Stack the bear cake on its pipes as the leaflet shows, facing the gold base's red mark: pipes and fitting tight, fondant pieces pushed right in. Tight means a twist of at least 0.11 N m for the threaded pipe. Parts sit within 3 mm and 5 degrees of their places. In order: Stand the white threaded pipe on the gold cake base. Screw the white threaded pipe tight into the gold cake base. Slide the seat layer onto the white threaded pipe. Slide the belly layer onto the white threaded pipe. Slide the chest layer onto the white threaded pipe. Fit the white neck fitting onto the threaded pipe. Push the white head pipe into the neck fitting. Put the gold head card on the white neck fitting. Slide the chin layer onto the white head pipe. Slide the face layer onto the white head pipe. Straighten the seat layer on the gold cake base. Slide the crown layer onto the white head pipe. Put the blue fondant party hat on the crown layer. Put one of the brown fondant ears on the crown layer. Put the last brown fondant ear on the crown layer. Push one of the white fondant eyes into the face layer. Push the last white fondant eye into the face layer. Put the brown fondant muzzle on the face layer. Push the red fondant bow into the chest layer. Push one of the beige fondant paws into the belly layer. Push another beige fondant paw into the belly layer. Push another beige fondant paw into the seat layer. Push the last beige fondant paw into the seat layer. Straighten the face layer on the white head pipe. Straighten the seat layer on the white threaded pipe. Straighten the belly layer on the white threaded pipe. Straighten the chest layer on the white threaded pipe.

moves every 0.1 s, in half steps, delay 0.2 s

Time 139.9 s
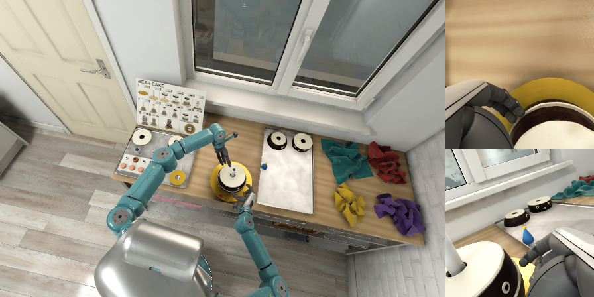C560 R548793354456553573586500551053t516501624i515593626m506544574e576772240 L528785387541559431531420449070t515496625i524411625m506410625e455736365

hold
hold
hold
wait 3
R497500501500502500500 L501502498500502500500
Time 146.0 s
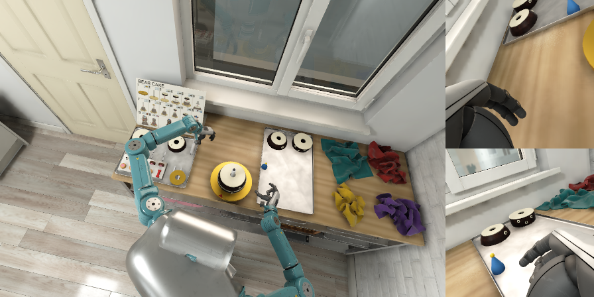C560 R582790356458553574587500549052t515501624i515592625m506544574e601769239 L503790426490599494415489449060t515491625i524416625m506416625e423736375

B558468475
B558468475
B557469475
B554471476
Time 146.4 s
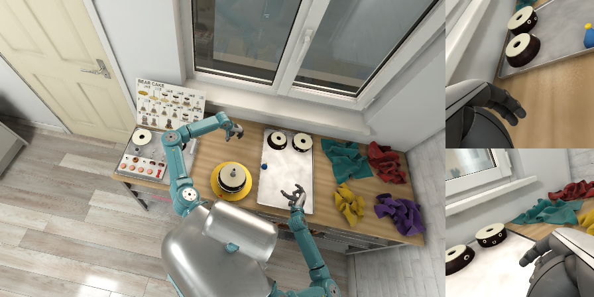C560 R623790356465553577591500541052t515501624i515592625m506544574e634768238 L550790433490599495411488456060t515491625i524416625m506416625e470736391

B550473478
B545475480
B540478482
B533482485
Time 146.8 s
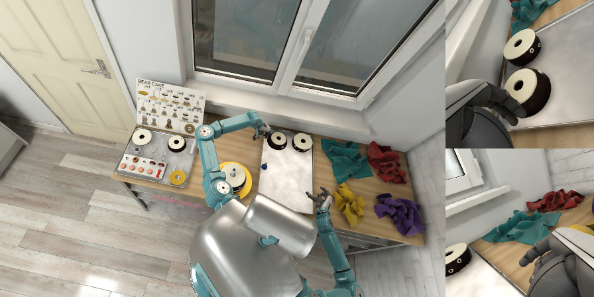C560 R652790354470553579594500535052t515501624i515592625m506544574e653768236 L584790436489599495408488462060t515491625i524416625m506416625e498736398

B526487489
B517491493
B509495496
hold
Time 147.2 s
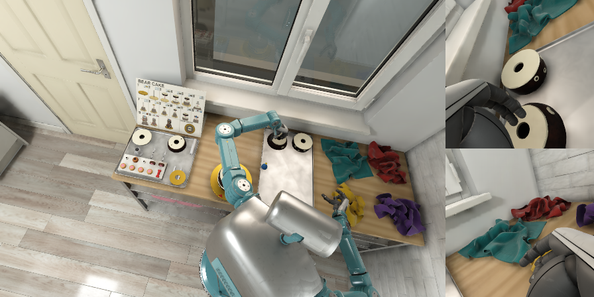C560 R672790352473553581595500531052t515501624i515592625m506544574e670768233 L608790436489599496407488466060t515491625i524416625m506416625e524736402

hold
hold
hold
hold
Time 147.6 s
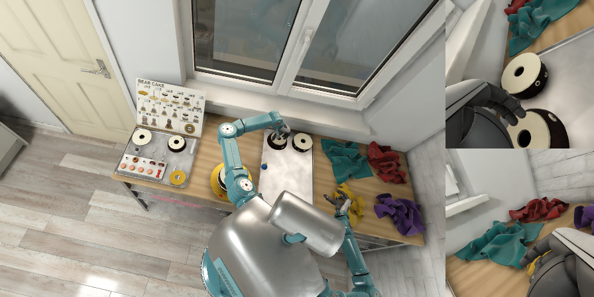C560 R673790351474553581595500531052t515501624i515592625m506544574e671768232 L608790436489599496407489466060t515491625i524416625m506416625e525736402

L510506512
L525516526500498500500
L547526542
L561532554
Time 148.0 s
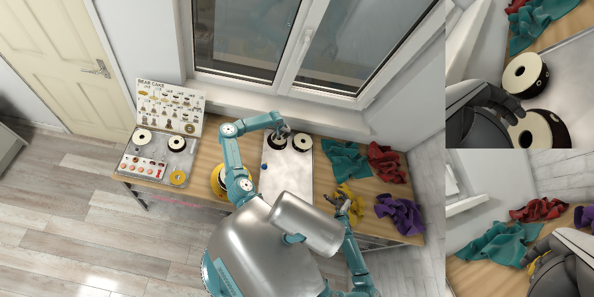C560 R673790351474553581595500531052t515501624i515592625m506544574e671768232 L610791438489599496407489466060t515491625i524416625m506416625e526737403

L558528546
L542520530
L520510516
hold
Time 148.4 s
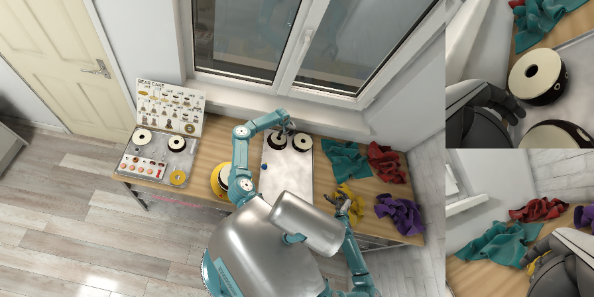C560 R673790351474553581595500531052t515501624i515592625m506544574e671769232 L621797447489599495407488466060t515491625i524416625m506416625e542741403

hold
L500500500
hold
L500504500
L497510501
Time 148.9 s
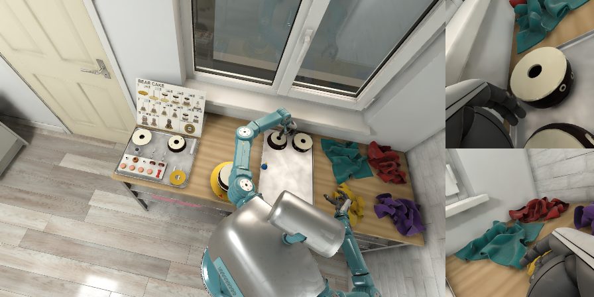C560 R673790351474553581595500531052t515501624i515592625m506544574e671768232 L623798448489599496407489465060t515491625i524416625m506416625e547742403

L497520501
L497530501t500498500i500503500m500503500
L499534502t500496500i500505500m500505500
L499532502i500505500m500505500
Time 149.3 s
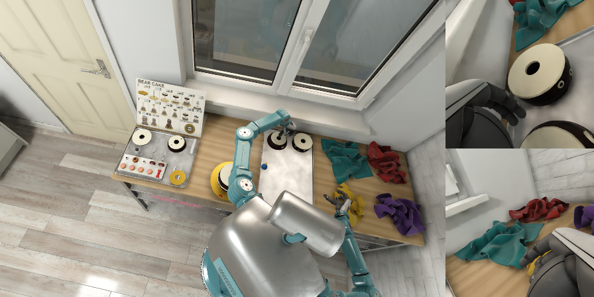C560 R673790351474553581595500531052t515501624i515592625m506544574e671768232 L622801448489599496407489465060t515491625i524416625m506416625e547743402

L500522500t500496500i500505500m500505500
L503512499499500502500t500496500i500504500m500504500
L502504494499500504500t500496500
L503502486501502504500
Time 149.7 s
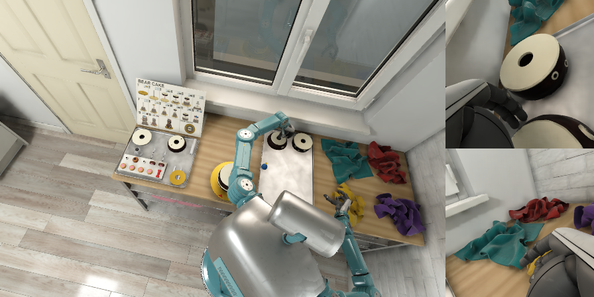C560 R673790351474553581595500531052t515501624i515592625m506544574e671769232 L622807449489599496407488465050t515486625i524422625m506422625e548746402

L505500468499508502500t500494499i500504500m500504499
L507500450499512502500t501490499i500506500m500506499
L508500443500514500500e475494504
L506502441500514500500m500505499
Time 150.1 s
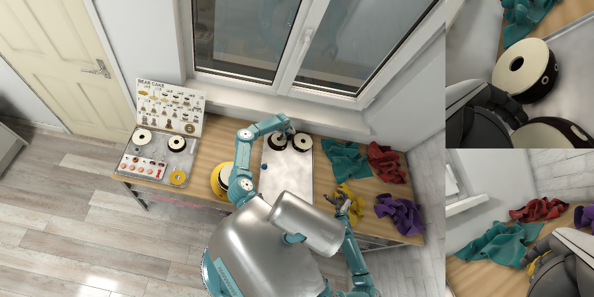C560 R673790351474553581595500531052t515501624i515592625m506544574e671768232 L623807444487599496406486469043t514483624i524425625m506424625e548746402

L507502439498514499500t501494499i500502499m500504499
L508504435497514501500t501496500m500503500
L508502435499514502500t501497500i500501500m500502500
L508502435499514502500t501498499i499500500m500501500
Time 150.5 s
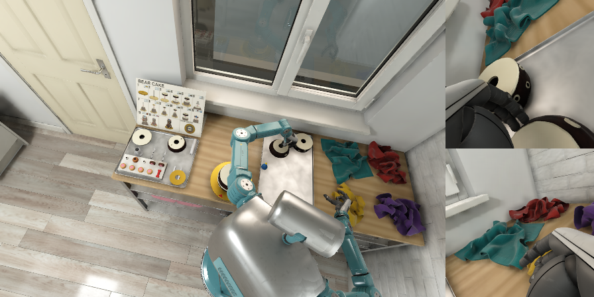C560 R673790351474553581595500531052t515501624i515592625m506544574e671768232 L625807431487599498403487479041t515482624i524427625m506426625e542745402

L508502437499514502500t501498499
L508502437498514499500
L507502439498514499500
L508500441500514500500t502498500i501500500
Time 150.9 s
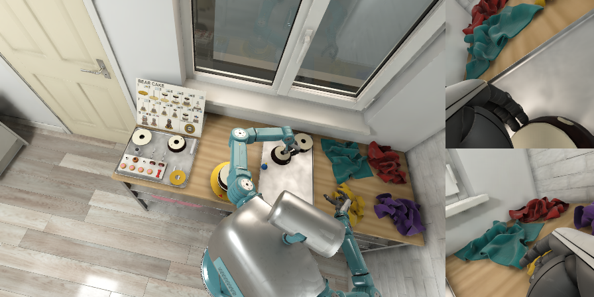C560 R673790351474553581595500531052t515501624i515592625m506544574e671768232 L626807418486599499402486489042t515483624i523426625m506426625e540745402

L509500439499514502500
L508500437497514501500t501498500e506496502
L506500436500514500500
L507500439500514500500
